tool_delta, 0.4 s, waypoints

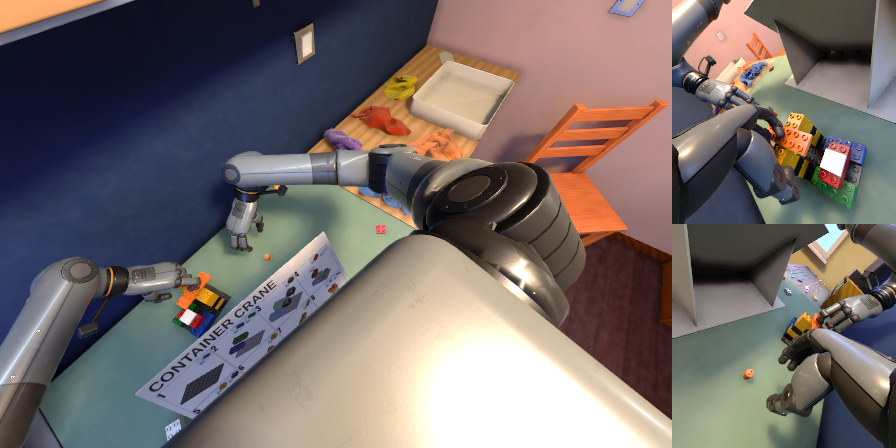R -250 644 335, -1 100 0, -44 -1 -90, 50, tips 17 13 124, 27 80 125, 6 80 125, -13 40 66. L -402 632 171, 1 100 2, -88 1 -48, 26, tips 17 -17 108, 27 -74 107, 6 -44 74, -13 -40 67. Base. Camera 738, 0 86 51, 100 0 0

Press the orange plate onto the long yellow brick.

R498499500500501500501t500499500i500500500m500500500r500500500 L501502506499501499501t500500500i500497504m500500500r500500500 B500500500
